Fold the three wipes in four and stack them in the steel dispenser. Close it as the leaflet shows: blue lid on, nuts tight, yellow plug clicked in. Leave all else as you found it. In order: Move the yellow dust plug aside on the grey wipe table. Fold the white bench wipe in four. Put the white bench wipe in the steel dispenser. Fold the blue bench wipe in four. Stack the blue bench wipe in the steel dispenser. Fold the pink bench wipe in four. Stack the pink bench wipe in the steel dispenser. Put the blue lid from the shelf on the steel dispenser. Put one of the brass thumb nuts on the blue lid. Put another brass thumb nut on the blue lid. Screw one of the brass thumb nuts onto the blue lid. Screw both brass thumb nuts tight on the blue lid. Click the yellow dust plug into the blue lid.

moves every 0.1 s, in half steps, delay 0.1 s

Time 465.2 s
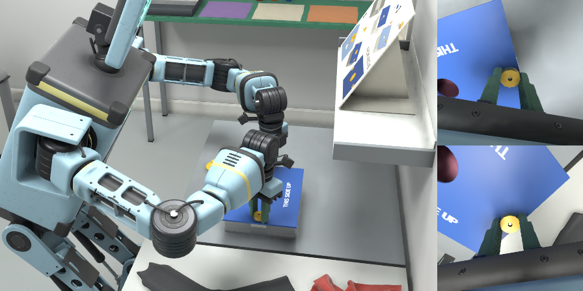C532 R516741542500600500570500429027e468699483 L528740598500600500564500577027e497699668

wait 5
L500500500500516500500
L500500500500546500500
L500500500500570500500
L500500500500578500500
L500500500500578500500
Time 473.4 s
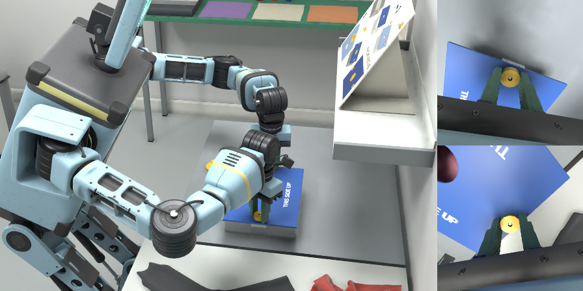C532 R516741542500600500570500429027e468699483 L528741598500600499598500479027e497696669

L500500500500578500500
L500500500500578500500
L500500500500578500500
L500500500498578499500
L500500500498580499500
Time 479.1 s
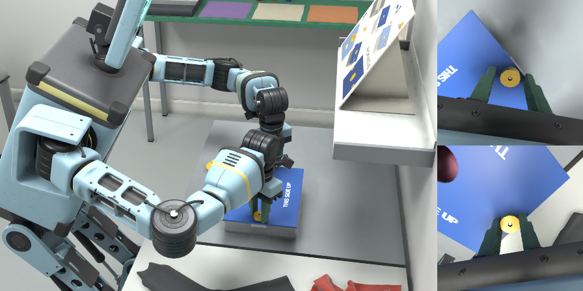C532 R516741542500600500570500429027e468699483 L528741598499600500583501555045e497698668

L500500500501456498500
L500500500500486500500
L500500500
hold
hold
L500500500500502500495
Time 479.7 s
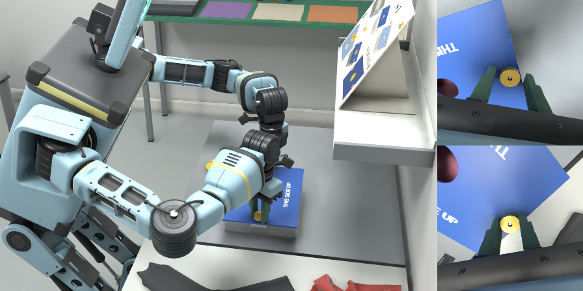C532 R516741542500600500570500429027e468699483 L528741598500600500563500577045e497699668

hold
L500500500500500500495
hold
L500500500500500500495
hold
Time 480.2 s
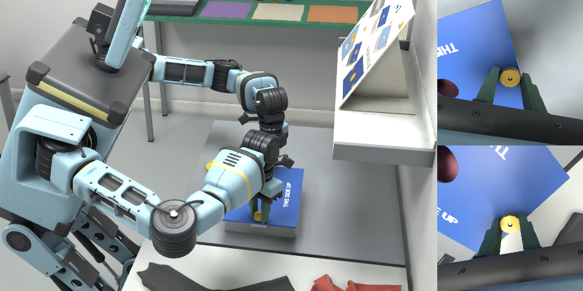C532 R516741542500600500570500429027e468699483 L528741598500600500564500577030e497699668

L500500500500500500495
hold
L500500500500500500495
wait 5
L500500500500504500500
L500500500500516500500
L500500500500528500500
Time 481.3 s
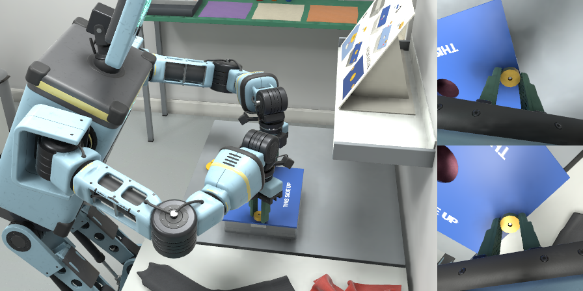C532 R516741542500600500570500429027e468699483 L528741598500600500564500577029e497699668

L500500500500532500500
L500500500500532500500
L500500500500526500500
L500500500500518500500
L500500500500512500500
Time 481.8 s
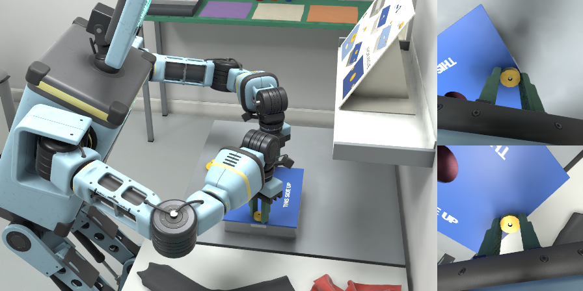C532 R516741542500600500570500429027e468699483 L528741598500600500582500557030e497698668

L500500500500512500500
L500500500500514500500
L500500500500522500500
L500500500500528500500
L500500500500530500500
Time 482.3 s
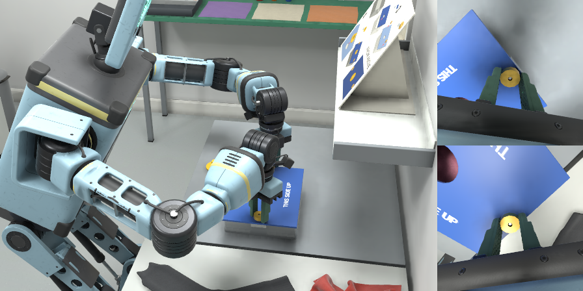C532 R516741542500600500570500429027e468699483 L528741598500600500590500543029e497698668

L500500500500532500500
L500500500499532502500
L500500500499530502505
L500500500500530500500
L500500500500532500500
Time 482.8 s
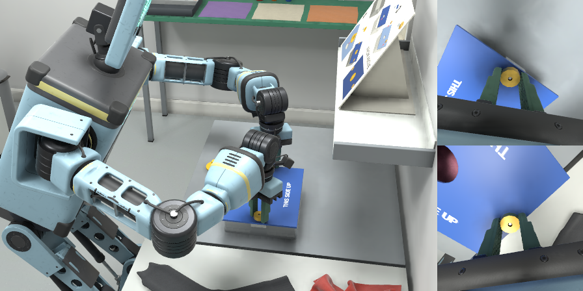C532 R516741542500600500570500429027e468699483 L528741598499600500599501516029e497697668

L500500500500530500505
L500500500498522499500
L500500500500514500500
L500500500500512500500
L500500500500512500500
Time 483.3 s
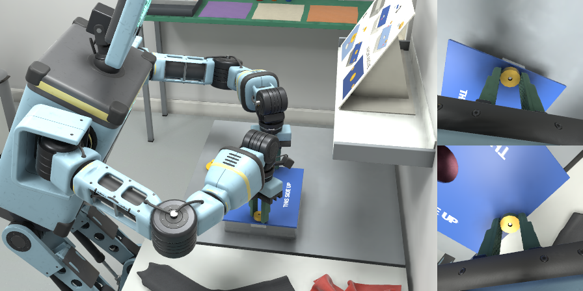C532 R516741542500600500570500429027e468699483 L528741598500600500600500497030e497697668

L500500500500518500500
L500500500500522500500
hold
hold
L500500500500504500500
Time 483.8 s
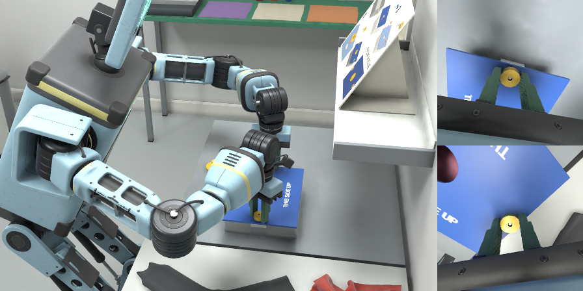C532 R516741542500600500570500429027e468699483 L528741598500600500599500484030e497696668

L500500500500528500500
L500500500500556500500
L500500500499570502500
L500500500499574502500
L500500500500574500505
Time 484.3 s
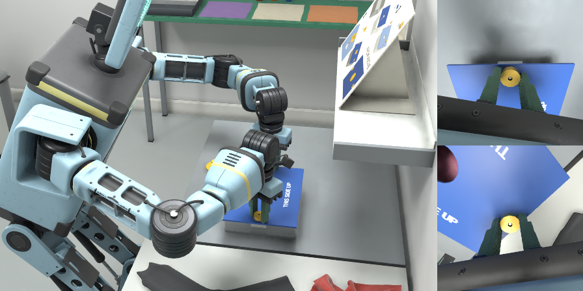C532 R516741542500600500570500429027e468699483 L527741598500600500587501451028e497695668

L500500500500574500505
L500500500499576502500
L500500500499576502505
L500500500500574500500
L500500500500574500505
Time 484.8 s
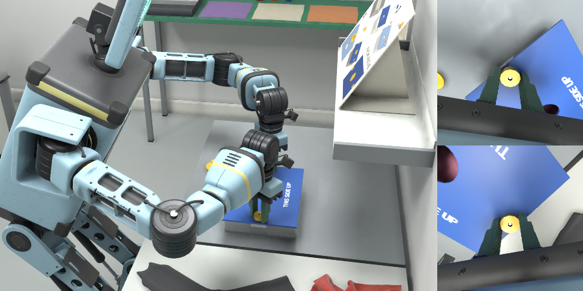C532 R516741542500600500570500429027e468699483 L527741598499600500536500407029e498694669

L500500500500574500500
L500500500500576500500
L498500499500576500505
L500500500500576500500
L500500500500572500500
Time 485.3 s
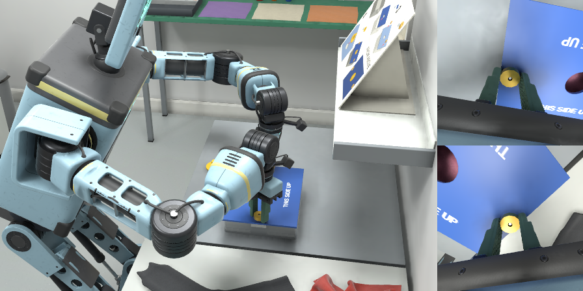C532 R516741542500600500570500429027e468699483 L527741598500600501468500405029e498692669

L500500500500548500505
L500500500500520500500
L500500500500506500500
hold
hold
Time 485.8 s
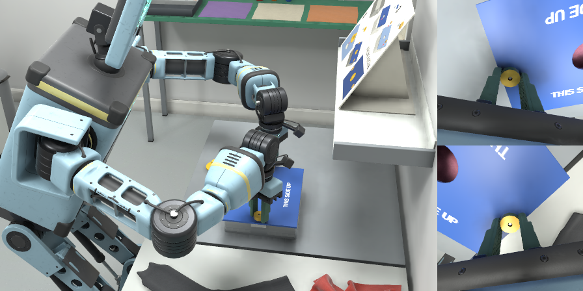C532 R516741542500600500570500429027e468699483 L527741598500600501437500423029e498691669

hold
L500500500500500500516
hold
hold
hold
hold
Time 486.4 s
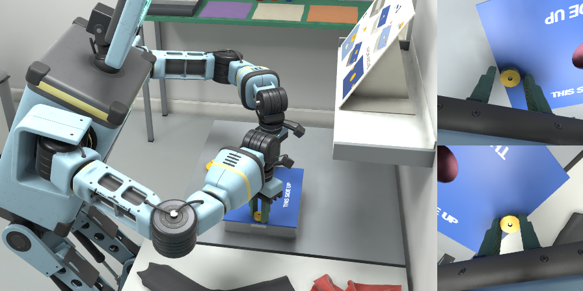C532 R516741542500600500570500429027e468699483 L527741598500600501437500423045e498691669

hold
L500500500500484500500
L500500500500446500500
L500500500500414500500
L500500500500404500500
L501500498500402500500
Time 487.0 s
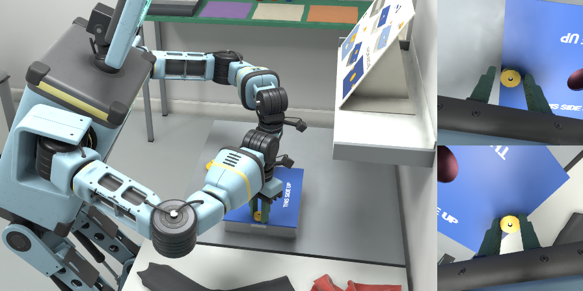C532 R516741542500600500570500429027e468699483 L528741598499600500486500401045e498693669

L501500498502402501500
L500500500502402501500
L500500500500402500500
L500500500501400498500
L500500500501400498500
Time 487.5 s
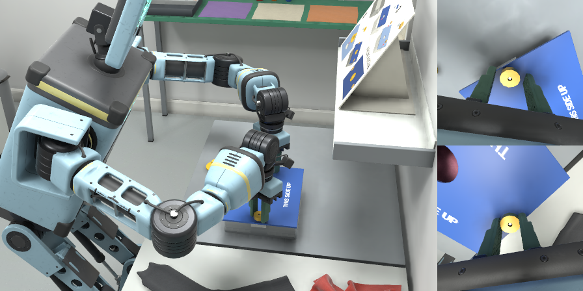C532 R516741542500600500570500429027e468699483 L528741598499600501572501430045e497695669

L498500499500402500500
L500500500500402500500
L500500500500402500500
L500500500500402500500
L500500500500402500500
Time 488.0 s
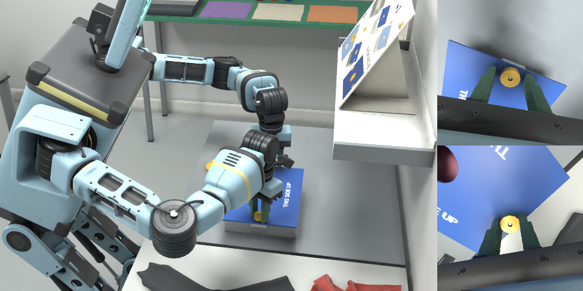C532 R516741542500600500570500429027e468699483 L528741598499600500599501516045e497697668

L500500500502400501500
L500500500502400501500
L500500500500424500500
L500500500500464500500
hold
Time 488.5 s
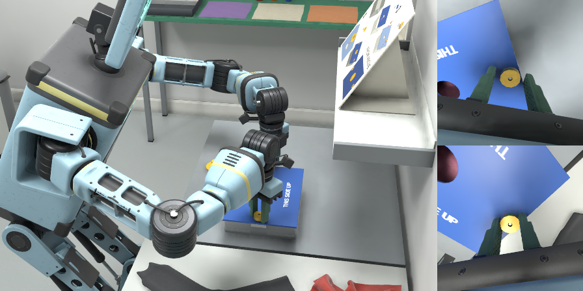C532 R516741542500600500570500429027e468699483 L527741598499600500563500577045e497700668

hold
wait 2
L500500500500500500495
hold
L500500500500500500495
L500500500500500500495
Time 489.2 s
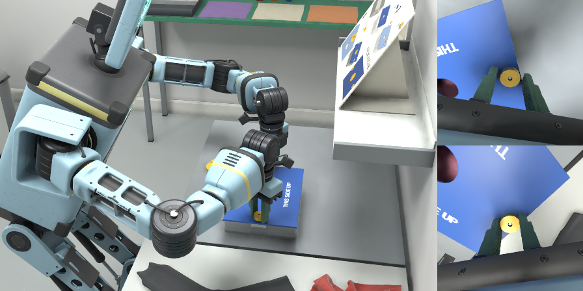C532 R516741542500600500570500429027e468699483 L528741598499600500563500578040e497700667

L500500500500500500495
L500500500500500500495
L500500500500500500495
L500500500500500500495
hold
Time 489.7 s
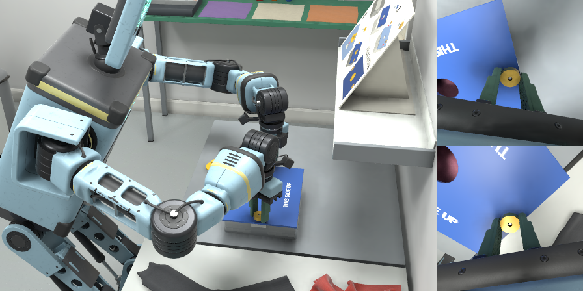C532 R516741542500600500570500429027e468699483 L528741598499600500563500578029e497700667

L500500500500500500495
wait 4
L500500500500518500500
L500500500500550500500
L500500500500574500500
L500500500498568499505
L500500500498546499500
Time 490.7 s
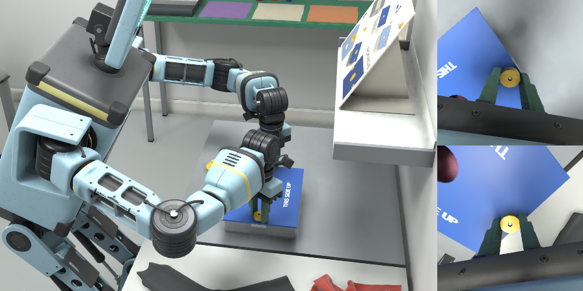C532 R516741542500600500570500429027e468699483 L528741598500600501590500544029e497698668

L500500500500532500500
L500500500499528502505
L500500500499530502500
L500500500500548500505
L500500500500568500500
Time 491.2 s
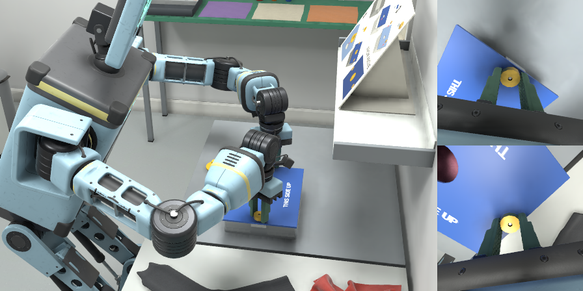C532 R516741542500600500570500429027e468699483 L528741598500600501599500512029e497697668

L500500500500488500505
hold
hold
hold
L500500500500500500505
L500500500500500500516
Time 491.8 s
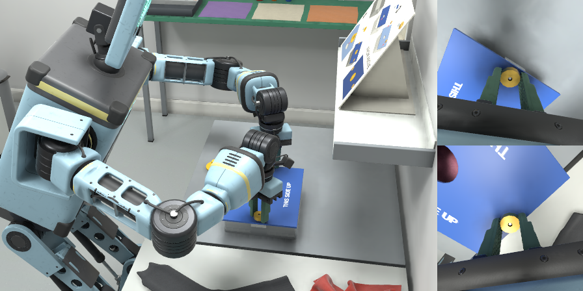C532 R516741542500600500570500429027e468699483 L528741598500600501599500517028e497697668

hold
hold
hold
hold
L500500500500478500500
L500500500500436500500
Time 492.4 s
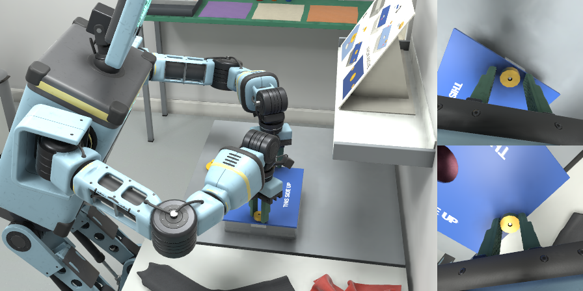C532 R516741542500600500570500429027e468699483 L528741598500600501598500519044e497697668

L500500500500408500500
L500500500500402500500
L501500498500400500500
L501500498502406501500
L500500500502442501500
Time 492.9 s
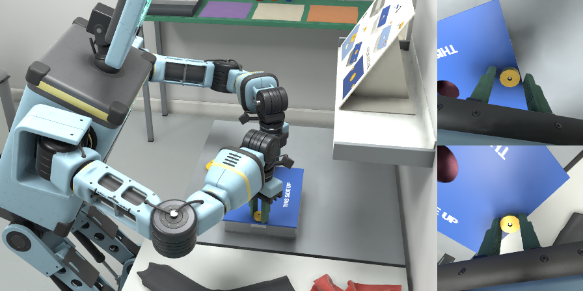C532 R516741542500600500570500429027e468699483 L528741598499600500558500581044e497700667

L500500500500480500500
hold
hold
hold
L500500500501500498495
hold
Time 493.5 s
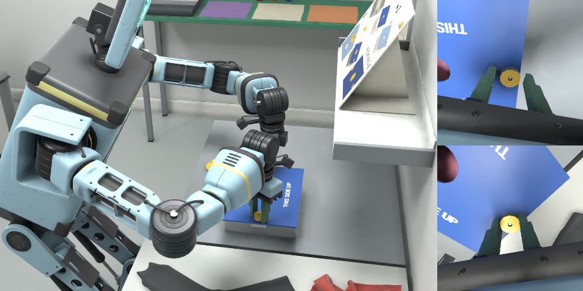C532 R516741542500600500570500429027e468699483 L528741598499600501535500594044e496701667

L500500500500500500495
hold
L500500500500500500495
hold
L498500499500500500495
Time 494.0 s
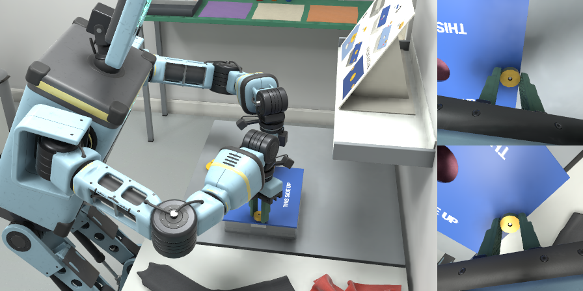C532 R516741542500600500570500429027e468699483 L528741598500600501535500594030e496701667

hold
L500500500500500500495
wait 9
L500500500500506500500
L500500500500514500500
L500500500500520500500
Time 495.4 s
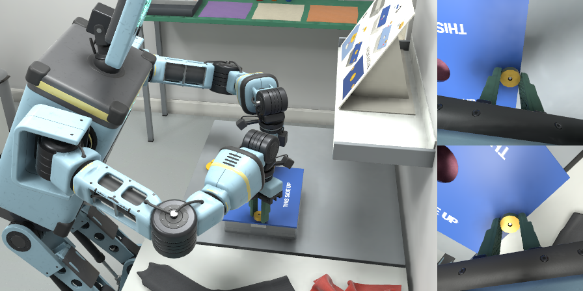C532 R516741542500600500570500429027e468699483 L528741598500600501536500593029e496701667

L500500500500522500500
L500500500500522500500
L500500500500522500505
L498500499500522500500
L498500499500522500500
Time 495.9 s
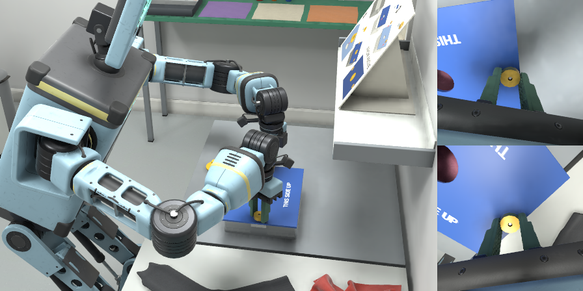C532 R516741542500600500570500429027e468699483 L528741598500600500553500585028e497700667

L500500500500518500500
L500500500500512500500
L500500500500508500500
L500500500500508500500
L500500500500510500500
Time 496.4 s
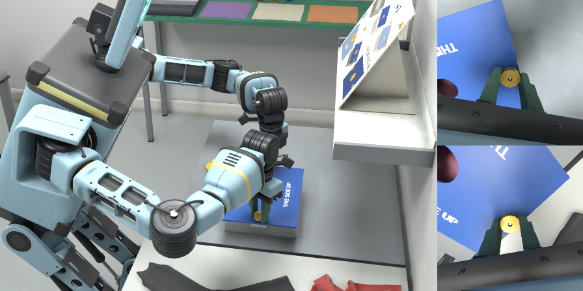C532 R516741542500600500570500429027e468699483 L528741598500600501564500577029e497700668

L500500500500510500500
L500500500500510500500
L500500500500510500500
L500500500500498500505
hold
